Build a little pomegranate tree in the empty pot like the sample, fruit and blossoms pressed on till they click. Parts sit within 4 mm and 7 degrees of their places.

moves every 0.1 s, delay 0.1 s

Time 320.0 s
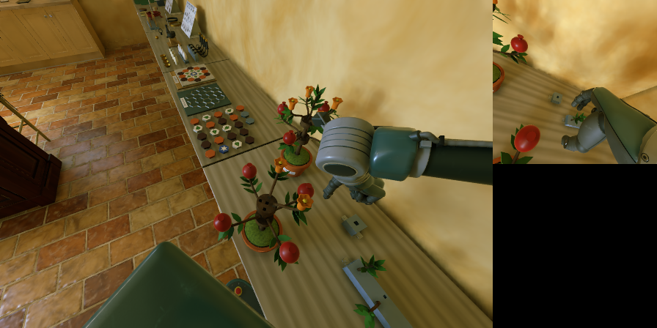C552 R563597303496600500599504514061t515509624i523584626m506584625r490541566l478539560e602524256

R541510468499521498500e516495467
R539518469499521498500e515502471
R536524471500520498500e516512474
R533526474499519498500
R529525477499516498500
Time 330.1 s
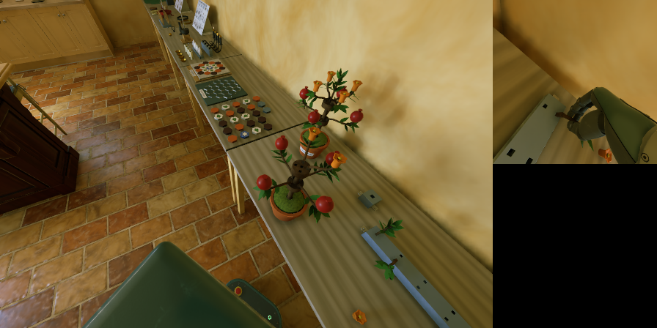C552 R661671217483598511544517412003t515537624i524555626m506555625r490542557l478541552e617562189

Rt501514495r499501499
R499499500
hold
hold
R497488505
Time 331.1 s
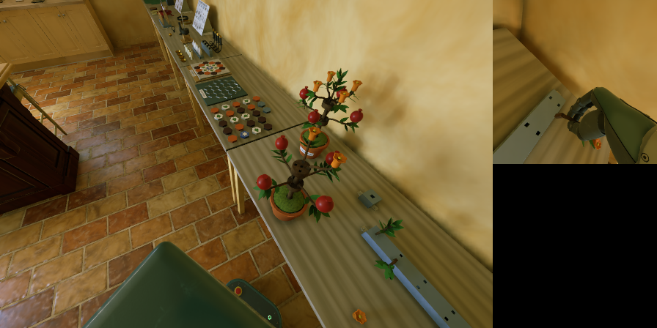C552 R657656228482598509553518417003t514537624i523555626m506555625r489543556l478542551e616557186

R486469539500473500500
R487470537500471500500
R487471536500470500500i499493497m499493496
R487471536500469500500
R487472535499469500500
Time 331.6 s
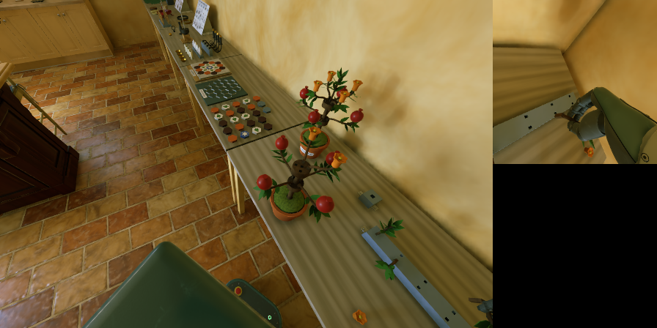C552 R651641247480598499586517451003t514537624i524555625m506555625r489543556l478542551e617554187

R487472536500469500500
R487472535500469500500
R487471535500469499500e501490508
R486472535500470499500e502489509
R486472536500470500500e502490509
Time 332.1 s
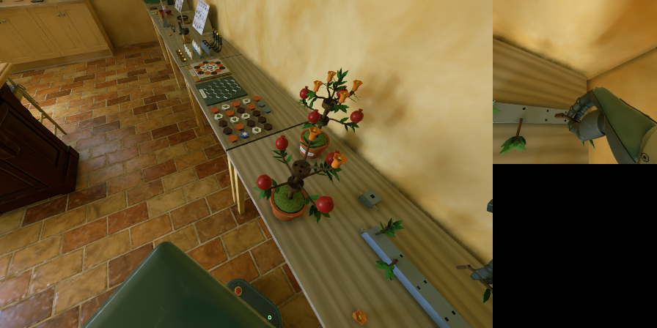C552 R645627265484598488599517503003t514537624i524555625m506555625r489543556l478542551e618551190

R486472535500469500500e502494509
R487471535500469500500e502493510
R487471534501469500500e501491510
R486472534501470500500e501489511
R486471534501470500500e501490513
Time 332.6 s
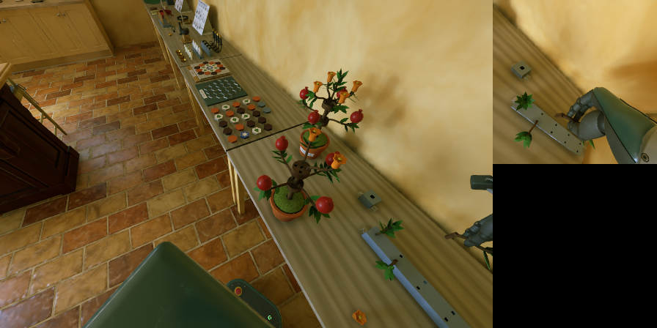C552 R640615281491598481586517548003t514537624i524555625m506555625r489543556l478542551e619546196

R486471535500469500500e502492517
R486472535500469499500e502493518
R486472534500469499500e501492519
R487471534501469500500e500490520
R487471533501469500500
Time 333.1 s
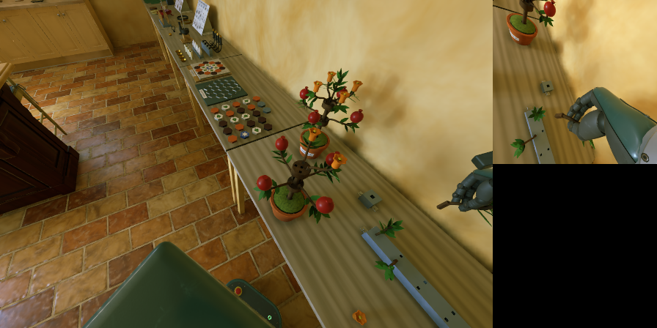C552 R634599300504598480544516588003t514537624i524555625m506555625r489543556l478542551e619541204

R487471534501469499500
R486472534500469499500
R486472534500469500500
R486471533500469500500
R486472533501469499500
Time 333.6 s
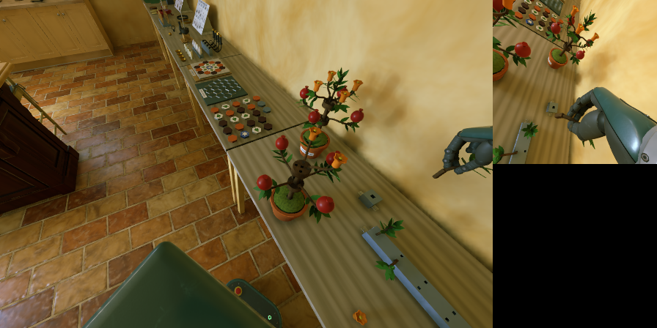C552 R629586316512598484498516599003t514537624i524555625m506555625r489543556l478542551e619537218

R486472533501469499500e491493539
R486472533501469500500
R486471533501469500500
R483473532500469499500
R480474532500469499500
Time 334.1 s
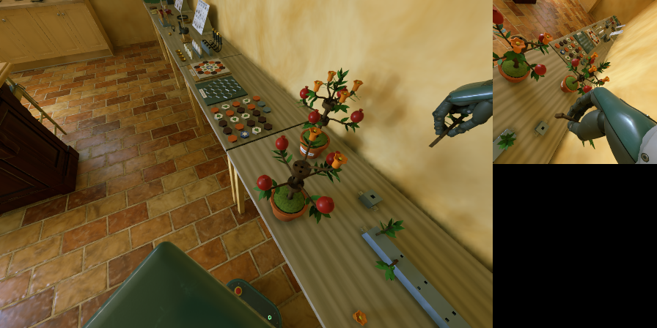C552 R623572333518598494447515584003t514537624i524555625m505555625r489543556l478542551e614534239

R474478530500469499500
R469482527501470500500
R463487521501470500500
R459493516501469500500
R456501508500469499500
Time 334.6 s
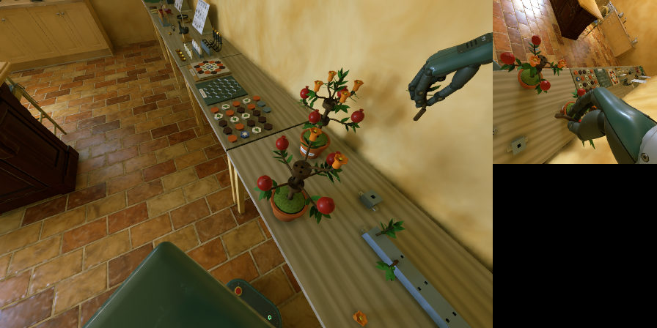C552 R608561348518598506410514541003t514537624i524555625m505555625r489543556l478542551e599531263

R454506502500469499500e483502518
R455511497500469500500e490504509
R456514493500469500500
R457517490500470500500
R457518489500470501500
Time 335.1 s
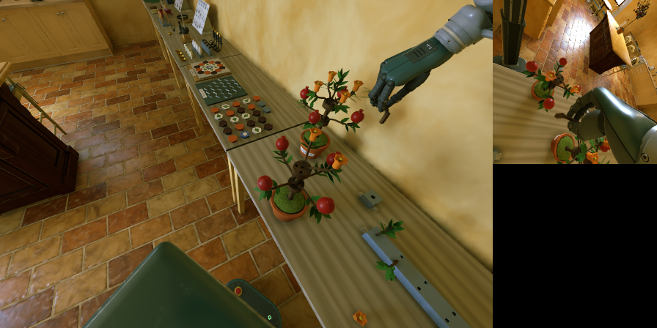C552 R589565349514598515401515493003t514537624i524555625m505555625r489543556l478542551e592533271

R458519488500470501500
R458519489500469501500e492510509
R459519489500469500500e490508511
R459519489499470500500e488508511
R457520488499471500500
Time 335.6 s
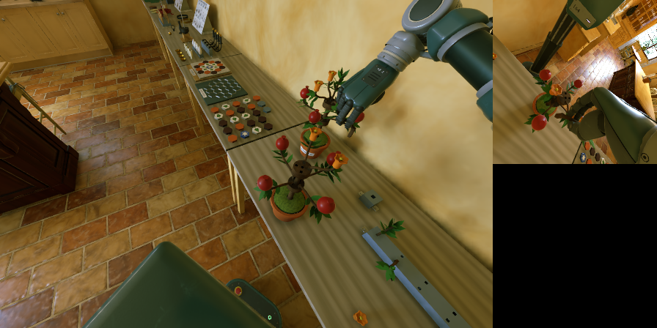C552 R566575344502598520422514439003t514537624i524555625m505555625r489543556l478542551e591538273

R455521488500473501500
R451522487500476501500
R450523487500481500500
R456526488500488500500e489511510
R466528491500494500500
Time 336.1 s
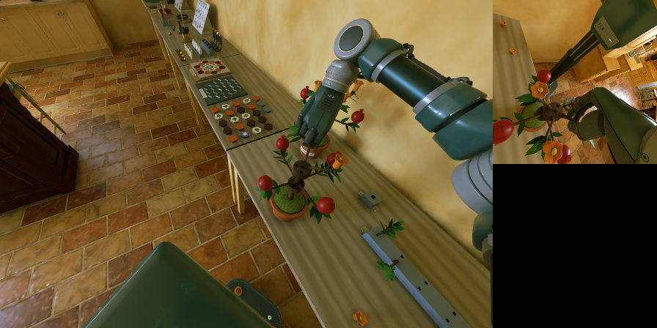C552 R543587338494598519453514413003t514537624i524555625m505555625r489543556l478542551e586544279

R480526494
R491522497500499500500
R497513499
hold
hold
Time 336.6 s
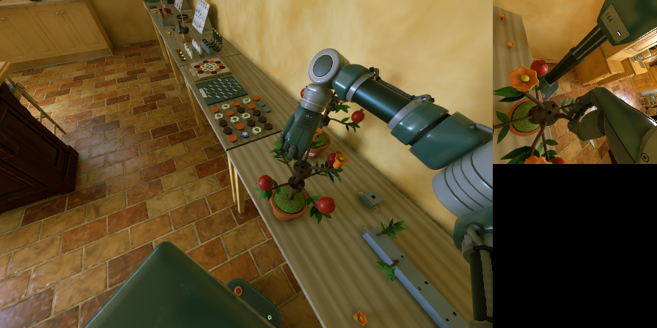C552 R536597336493598519456514411003t514537624i524555625m505555625r489543556l478542551e584549280

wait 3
R499500499
R499500498
hold
R499500499
hold
hold
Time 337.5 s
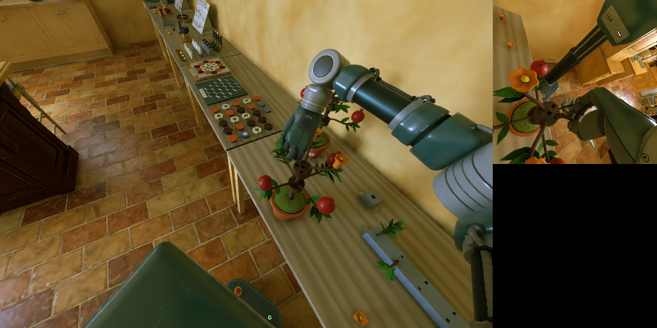C552 R536597336493598519456514411003t514537624i524555625m505555625r489543556l478542551e584549280

R498502501499501501500
R498504502498502502500
R498504502498501502500
R498503500
R498503499
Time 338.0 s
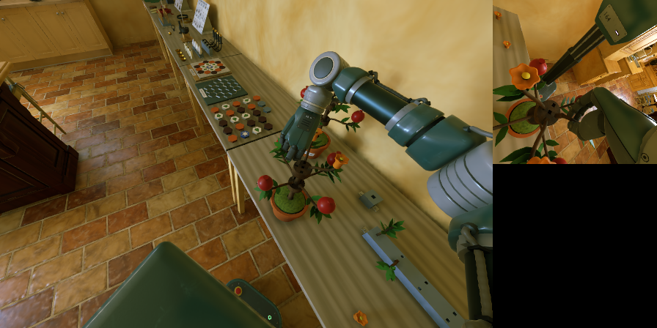C552 R536599337491598517455511412003t514537624i524555625m505555625r489543556l478542551e583551281

R498503499
R499504499
R499504499
R499503499
hold
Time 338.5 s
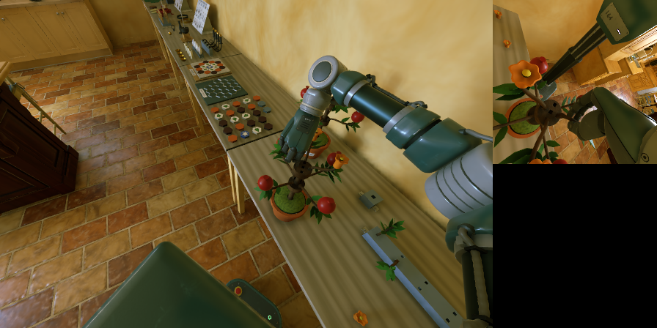C552 R536601337491598517455511411003t514537624i524555625m505555625r489543556l478542551e583552281

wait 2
R498502499m500492496
R498505500
R499507500
R499507500
R499506499
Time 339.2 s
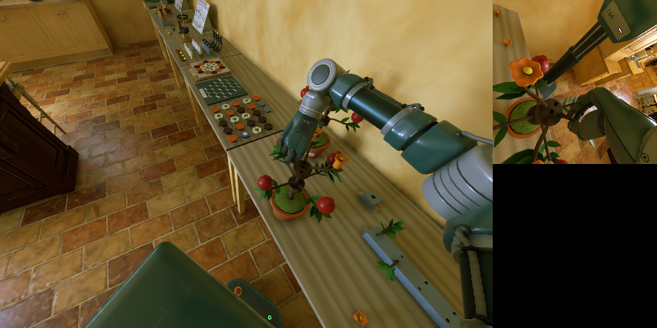C552 R536602337491598517455511411003t514537624i524555625m506555625r489543556l478542551e583553281

R499504499
R499502499
hold
R498500499
hold
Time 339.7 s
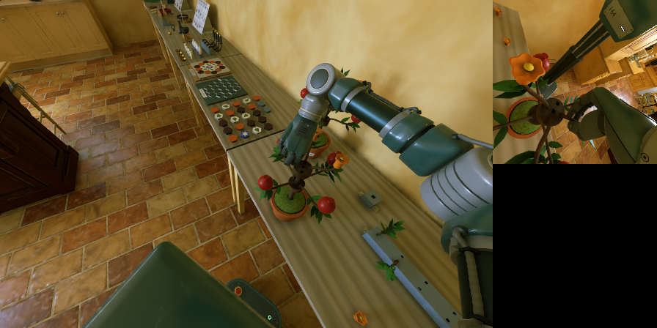C552 R536604337491598517455511411003t514537624i524555625m506555625r489543556l478542551e583554281

hold
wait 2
Rt501513496i499494498
Rt500506498i499497499m500496498
Rt500499500i499500500m500501500
Ri500501500
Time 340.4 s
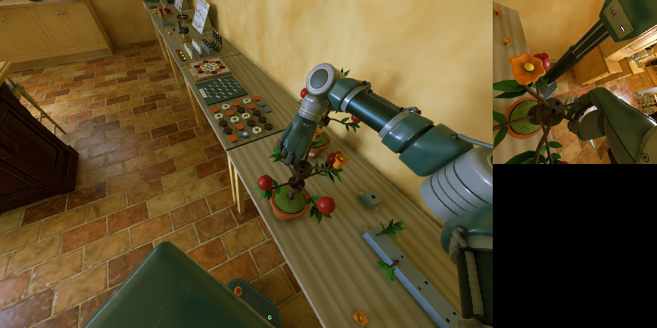C552 R536604337491598517455511411003t514537624i524555625m506555625r489543556l478542551e583554281

Rt500499500i500502500m500502500
Rt500499500i500503500m500502500
Rt500497500i500503500m500503500
Rt501493500i500508500m500507500r500498503l500500502
Rt501494500m500507500r500498506l501498505
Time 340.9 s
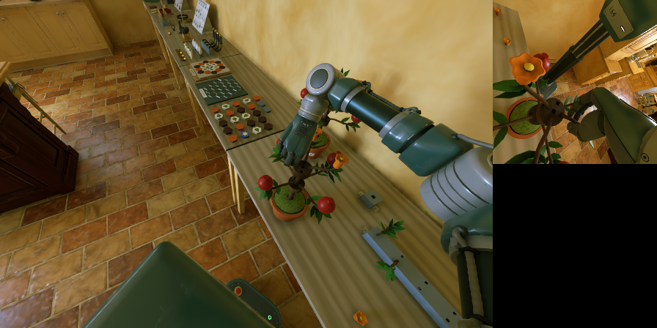C552 R536604337491598517455511411009t514534624i524558625m506558625r489543556l478542551e583554281

Rr501498506l500499503
Ri500502500r500500502l501498505
Rr500500502l501499504
Rr500500502l501499503
R499496498r500499503l500500502
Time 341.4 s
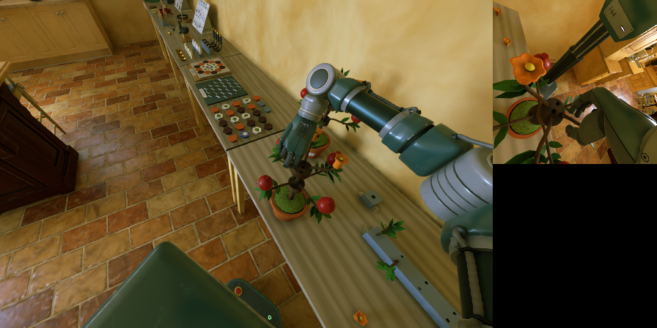C552 R536604337491598517455511411022t515528624i524565625m506565625r490540562l479539558e583554281

R500489497r500500502l500500501
R500483496r500500502e503489499
R500481496
R500485497
hold
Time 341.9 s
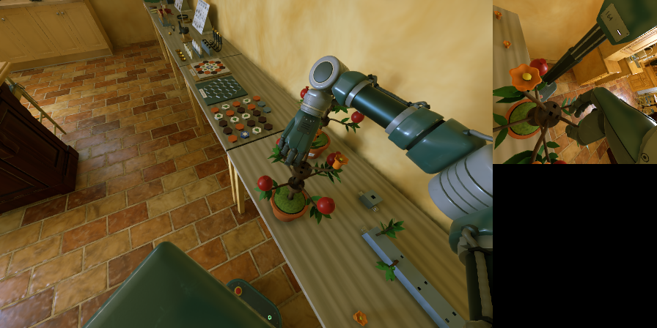C552 R536599336491598517455511412022t515528624i524565625m506565625r490540566l479539559e584551280

hold
hold
hold
hold
R499498497500501500500t500501500i500499500
R502494490500502500500t500503500m500499500
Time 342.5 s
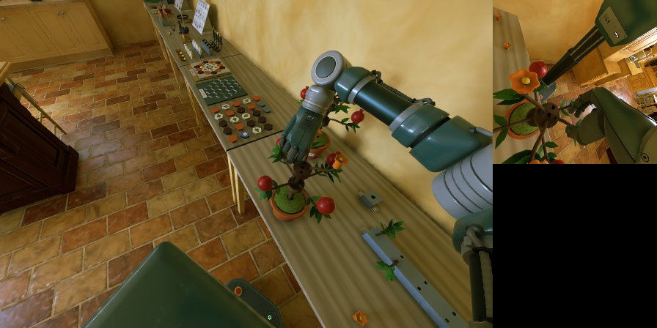C552 R537598335491598517455511412022t515528624i524565625m506565625r490540566l479539559e584550280

R507488480500506500500t501507498i499496499m500497499r500500499l500500499
R511484471500514500500t500502500i500499500m500499500r500501500l501500500
R513481466500522500500t500499500m500499500e538491464
R512482466500529500500r500500501l500500501
R511484469500534500500
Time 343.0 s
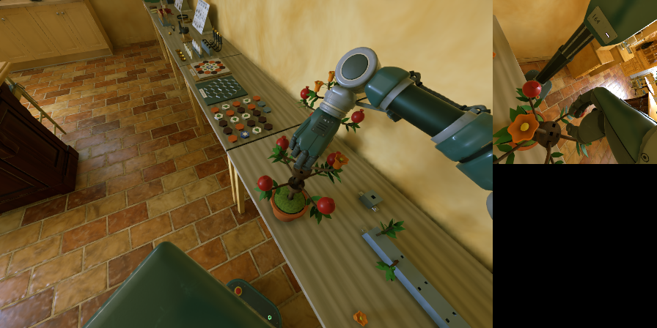C552 R542590324496598519436512424017t515531624i524563625m506563625r490541566l479539559e596548270

R511488473499536500500
R512491475499536500500e529492454
R514496476499536499500
R517500476500537499500
R519506478499537500500
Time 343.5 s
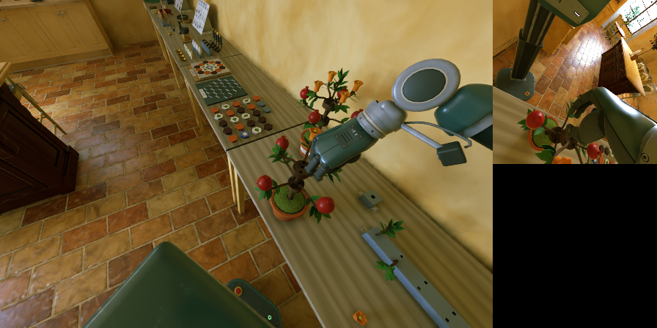C552 R548586312507598518405512470018t515530624i524563625m506563625r490540566l478539560e611544248

R520508480499536500500e516498452
R520511483499536500500e512497455
R520513485500536500500
R521516487500536500500
R521517488499536499500
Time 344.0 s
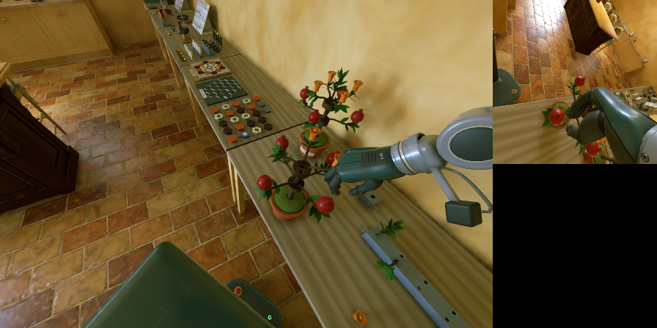C552 R560592302517598508408512538018t515530624i524563625m506563625r490540566l478539560e619543226

R521518490499537499500
R520519491499537500500
R520520492499536500500e501504478
R521520492499536500500e501504480
R521520493500536500500e500504484
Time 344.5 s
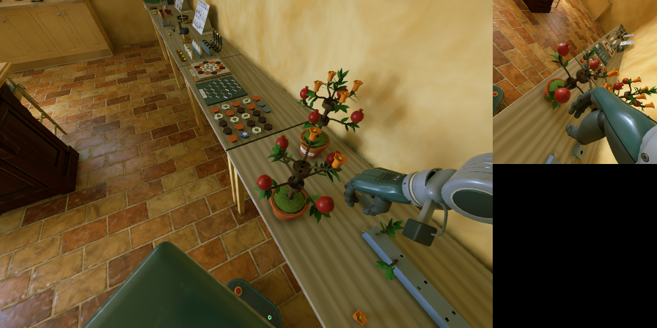C552 R571600297518598496443513581018t515530624i524563625m506563625r490540566l478539560e620545212

R520522493500537500500e500508490
R520521493499537500500
R521521493499537500500
R521522493499536500500
R521521493500536500500
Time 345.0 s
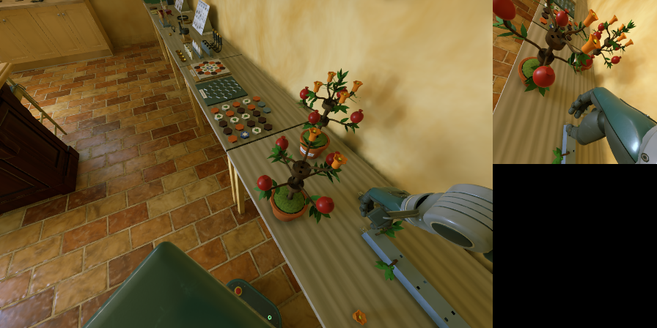C552 R583613293511598485509514599018t515530624i524563625m506563625r490540566l478539560e621549207

R521521493500537500500
R521521493500537500500e500509506
R521521493499536500500e500508508
R522520493499536500500e500507508
R522521492500537500500
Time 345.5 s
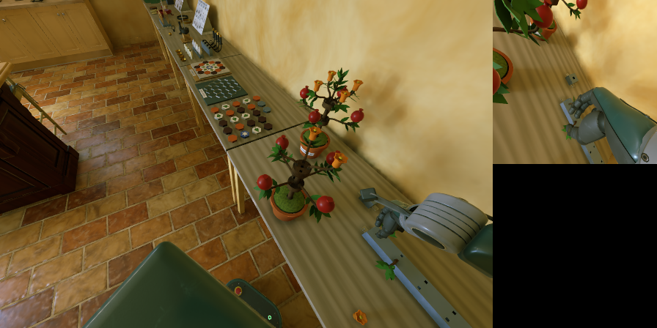C552 R593622289500598481561515578018t515530624i524563625m506563625r490540566l478539560e621554210

R521522491500537500500
R521521491500536500500
R521520492500536500500
R521521492500536500500e499508509
R521521492500536500500
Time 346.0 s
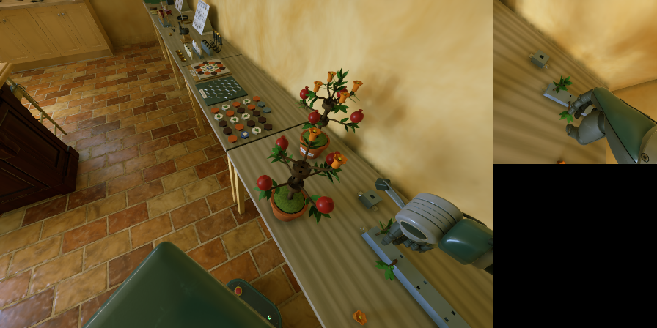C552 R605634285487598486597516520018t515530624i524563625m506563625r490540566l478539560e620560213

R521521492500536500500
R521521491500537500500
R521521491500536500500
R521521491500536500500
R521521491500536499500e498510506
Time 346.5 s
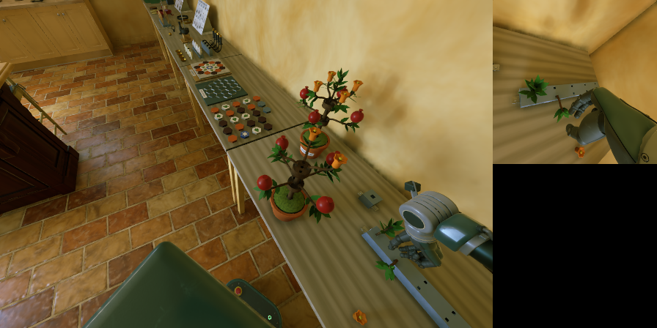C552 R615644281481598495592517464018t515530624i524563625m506563625r490540566l478539560e619565217

R521521491500536499500e498509506
R523522491501534500500
R524525490501530500500
R523529490500522500500
R518530492500514499500
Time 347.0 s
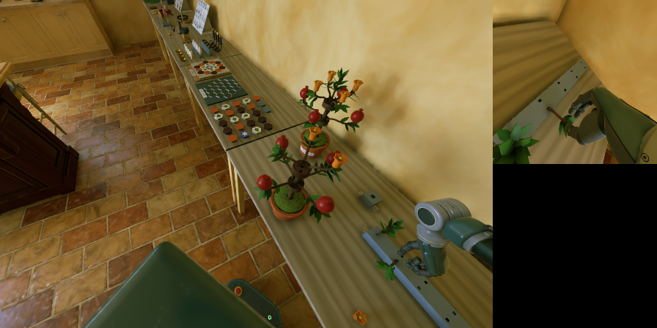C552 R629657277482598509552517416018t515530624i524563625m506563625r490540566l478539560e618571219

R510527496500507499500
R502521499
R498512501
hold
hold
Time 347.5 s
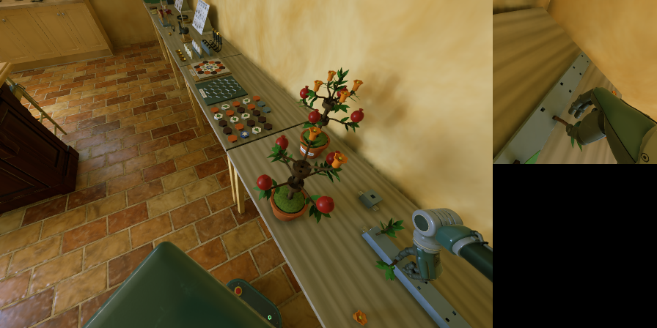C552 R633668276483598510544517412018t515530624i524563625m506563625r490540566l478539560e616577222

hold
R498507501
R496514502
R495517502
R496513501501500500500
R497509501
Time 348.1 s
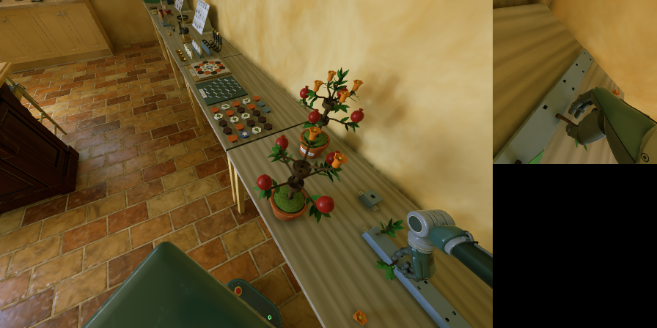C552 R632672276483598510545517412018t515530624i524563625m506563625r490540566l478539560e615580224

R498506500e498502504
R498503500e499500505
hold
hold
hold
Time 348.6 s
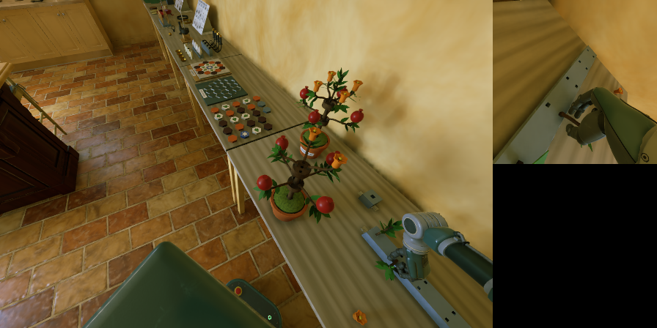C552 R631676277483598511545517412018t515530624i524563625m506563625r490540566l478539560e614581225

Rt500502500i500497500m500498500
Rt500504500i500495500m500496500
Ri500495500m500496500
Rt500504500i500495500m500495500
Rt500503500i500495500m500495500
Rt500503500i500494500m500495500
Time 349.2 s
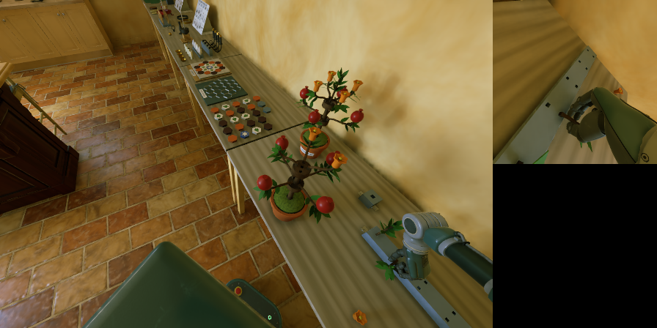C552 R631676277483598511545517412009t515534624i524558626m506559625r490540566l478539560e614581225

Rt500499500i500499499m500495500
Rm500497500
Rt500506499i499496499m500499499r500500499l501500499
Rt501512497i498493499m500497498r500500497l501500497
Rt501516495i498491498m500495497
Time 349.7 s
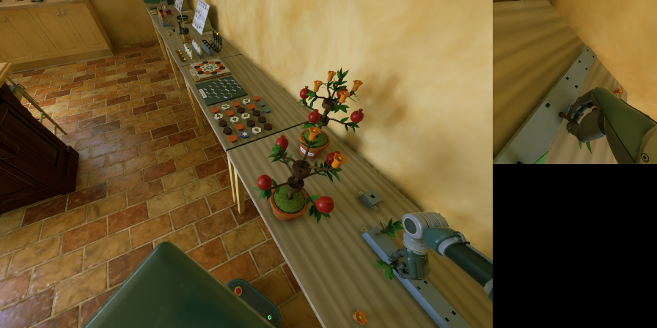C552 R631676277483598511545517412005t515535624i524555626m506554625r490540566l479539559e614581225

Ri498491497m499494497r500500497l501500497
Ri498490496m499493496r500500497l501500497
Rr500500497
Rm500493497r500500497l500500498
Ri498491497r500500497l500500498
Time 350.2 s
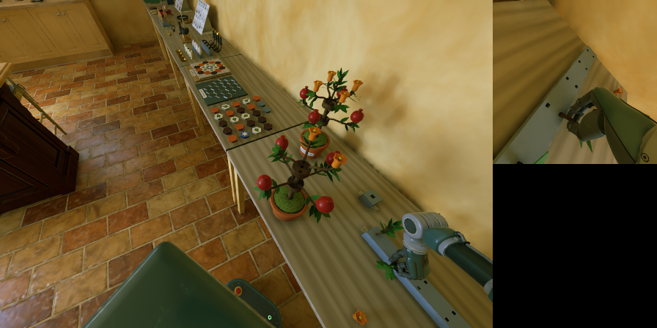C552 R631676277483598511544517412003t515536624i524555626m506554625r490540561l480539555e614581225

hold
Rt501515495r500501498l500501498
R498499501
hold
Rr499501499l500501499
hold
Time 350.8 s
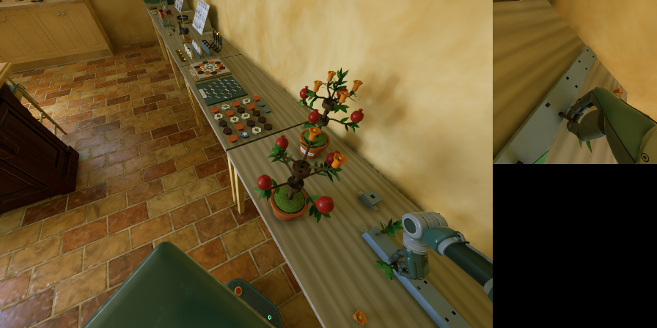C552 R631676277483598511544517412003t515536624i524555626m507554625r490541558l479540552e614581225

hold
R498498500t501514495r500501499l500501499
R498496500
R498491500
R498485500
R498482500
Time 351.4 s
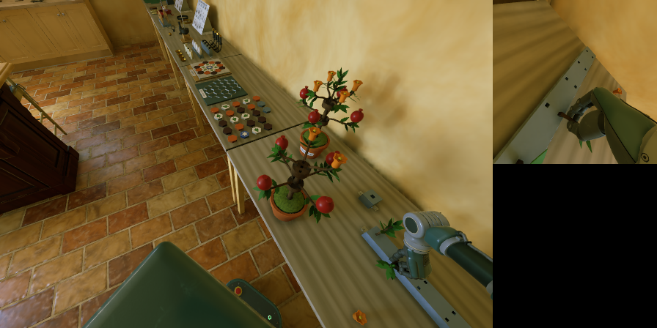C552 R631675277483598511544517412003t516536624i524555626m507554625r490542556l478542551e614580225

R498482499
R498488499
R499495499
hold
hold
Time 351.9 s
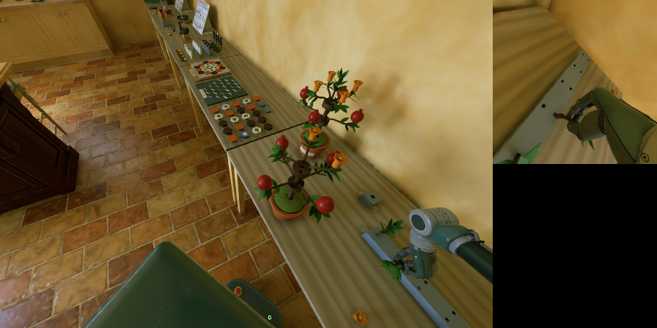C552 R631668277483598511545517412003t515536624i524554626m507554625r490542556l478542551e616577223

hold
R493488501
R486475504500499500500
R474462510500496500500
R463457514499494500500e504483504
R457453517499491500500
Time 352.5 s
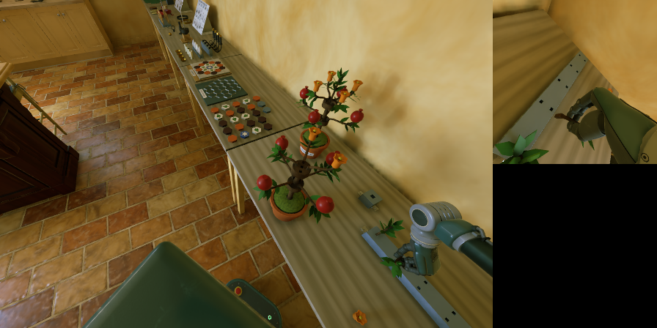C552 R626660279483598511546518413003t515536624i524554626m507554625r490542556l478542551e616574221

R455452518499490500500
R454452517499489500500
R454452517499489500500
R454452517499488500500e498477526
R454452517499488500500e497458532
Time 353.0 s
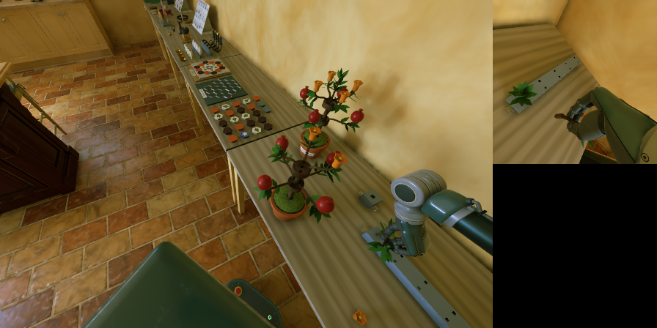C552 R604636287482598506561516422003t515536624i524554626m507554625r490542556l478542551e617567228

R454452517499489500500
R454452517499489500500
R454453516499489501500e480430538
R454452515499489500500e472408537
R453450516500490500500e461405534
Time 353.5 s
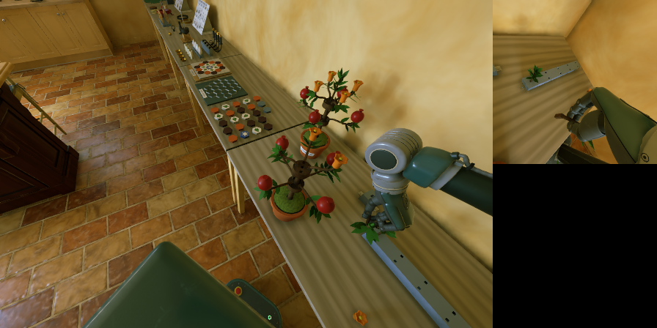C552 R582613295481598501575515436003t515536624i524554626m507554625r490542556l478542551e613547244

R450452518499489500500e455424529
R451459522499489500500e453444528
R451465528499489500500e450457529
R451478537500492500500t503515495i499493497m499492496r500501500e451477534
R454491544500494500500e455496538
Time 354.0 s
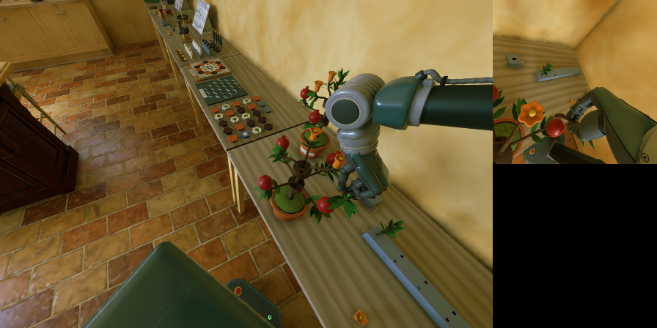C552 R559591306482598497586514451003t515536624i524554626m507554625r490542556l478542551e591510260

R461507541e464512537
R471517533
R483521519
R493520508
R499513501
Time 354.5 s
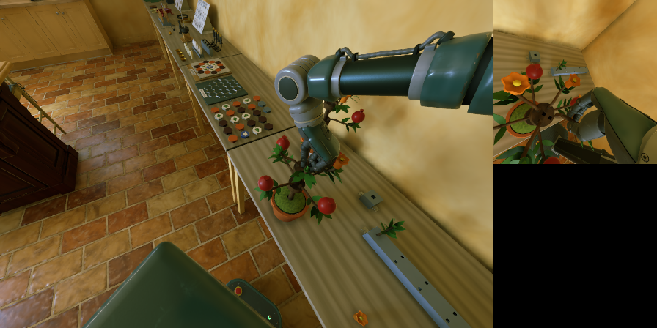C552 R542594323483598495589513456003t515536624i525554626m507554625r490543556l478542551e574514276

hold
hold
hold
hold
R498501499499499501500
R498503499498499502500
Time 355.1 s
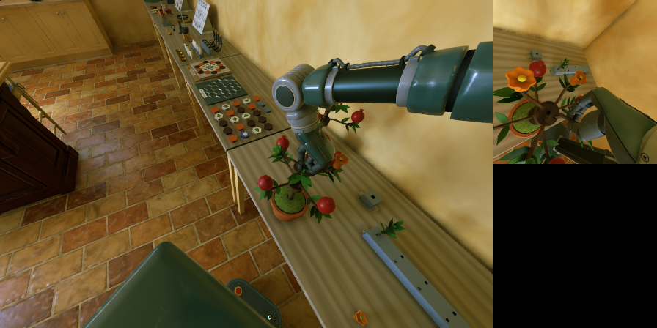C552 R542597324482598495589514456003t515536624i525554626m507554625r490543556l478542551e574516277

R499503499498499501500
R499502499
R499503499
R498504499
R499504499
